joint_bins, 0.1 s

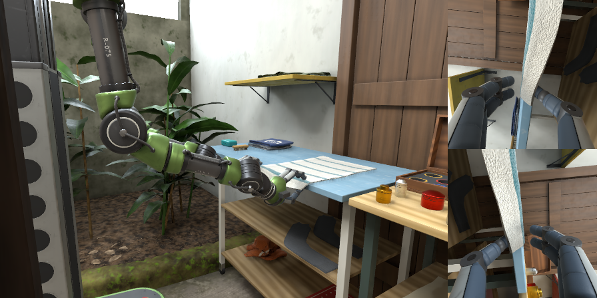R joints 5 -1 74 36 -27 -46, 645 -195 803, 97 26 4, -3 -1 100, 26, tips 0 -23 145, 12 20 146, -12 20 146. L joints -32 1 72 -48 -35 64, 613 36 802, 100 2 3, 3 0 -100, 24, tips 0 21 146, 12 -21 146, -12 -20 147. Torso joints 637. Base. Camera 95 -903 1073, 36 92 -18, 93 -37 0

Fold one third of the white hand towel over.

128 127 129 128 128 128 36 128 129 128 128 127 128 128 127 128 128 127 129 128 128 128 33 128 127 128 128 129 128 128 129 128 128 128 128 128
